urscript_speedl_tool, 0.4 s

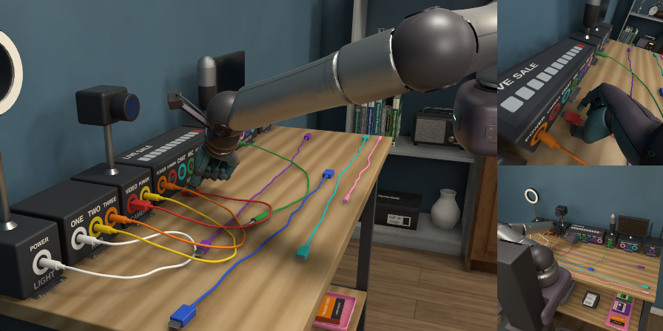R -106 370 980, -44 89 12, 25 0 97, 18, tips 14 23 125, 16 70 126, 6 44 74, -10 40 66, -22 39 59. Base. Camera 1196, 0 32 95, 100 0 0

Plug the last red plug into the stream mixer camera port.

speedl(in_tool([-0.012, -0.001, 0.022, 0.00, 0.00, 0.00]), a=5)
rq_move(207)
set_thumb([0.000, 0.000, 0.000])
set_index([0.000, 0.000, 0.000])
set_middle([0.000, 0.000, 0.000])
set_ring([0.000, 0.000, 0.000])
set_little([0.000, 0.000, 0.000])
set_base([0.000, 0.000, 0.000])
